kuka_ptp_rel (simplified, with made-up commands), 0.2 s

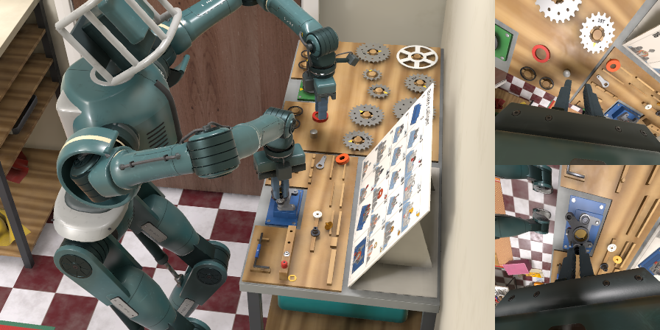R joints 120 14 -121 105 -65 63 142, 401 -33 80, 0 -1 -100, 91 42 0, 9. L joints 109 50 -107 101 -78 85 68, 466 242 112, -1 -1 -100, 33 -94 0, 24. Torso joints 362. Base. Camera 630 -1411 1428, -16 73 -67, 98 17 -5

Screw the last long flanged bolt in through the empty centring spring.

R: PTP_REL {A1 -0.27, A2 0.22, A3 0.05, A4 -0.11, A5 0.12, A6 -0.08, A7 -0.35}
R: GRIP(18.7)
